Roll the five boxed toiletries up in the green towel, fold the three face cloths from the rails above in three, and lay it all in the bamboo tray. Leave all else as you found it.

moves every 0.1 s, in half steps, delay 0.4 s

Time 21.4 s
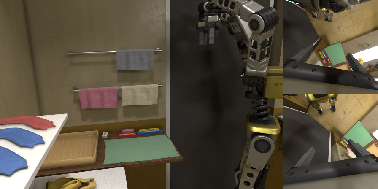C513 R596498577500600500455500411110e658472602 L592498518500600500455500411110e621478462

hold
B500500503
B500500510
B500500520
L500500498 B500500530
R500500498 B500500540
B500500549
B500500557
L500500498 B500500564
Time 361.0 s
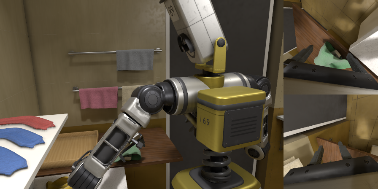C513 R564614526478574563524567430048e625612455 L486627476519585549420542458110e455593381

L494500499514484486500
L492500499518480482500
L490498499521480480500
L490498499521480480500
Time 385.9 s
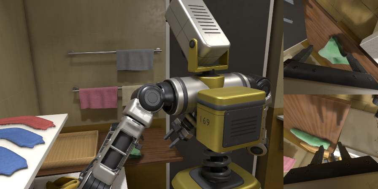C513 R529622490433573511537546419045e627610460 L485622483521573565420552468110e462596377

L513500505484520521500
L512500507484520521500
L514500508483520523500
L514500508485520524500
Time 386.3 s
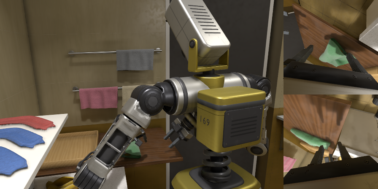C513 R529622490433573511537546419045e627610460 L488622484516584552408531477110e456597392

L512500507487518520500
L509500505489516517500
L507500504491512513500
L505500503493508510500
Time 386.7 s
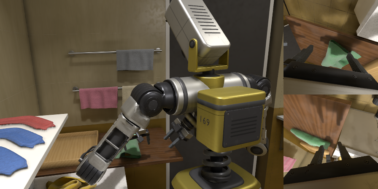C513 R529622490433573511537546419045e627610460 L490622485509591541402516487110e455598402

L504500502
hold
hold
B501500500
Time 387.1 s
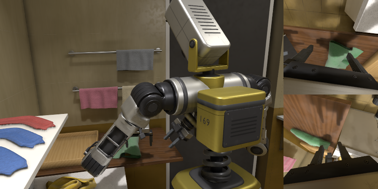C513 R529622490433573511537546419045e627610460 L492622486501595532400501499110e456598414

B508500500
B522500500
B538500500
B550500500
B557500499
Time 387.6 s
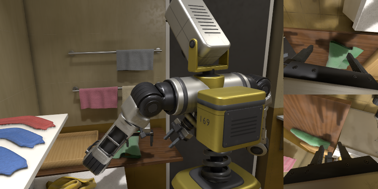C513 R529622490433573511537546419045e627610460 L493622487500595531400500500110e456598414

B558500499
B553500500
B543500500
B529500500
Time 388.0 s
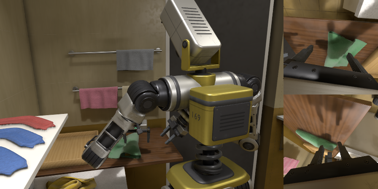C513 R523622507433573511537546419045e621610479 L487622503500595531400500500110e449598434

B514500500
hold
hold
hold
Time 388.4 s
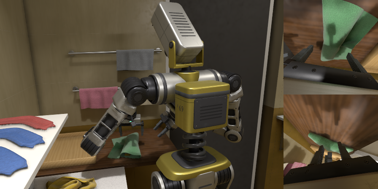C513 R516622527433573511537546419045e614610497 L480623523500595531400500500110e443598452

hold
hold
hold
L502508501
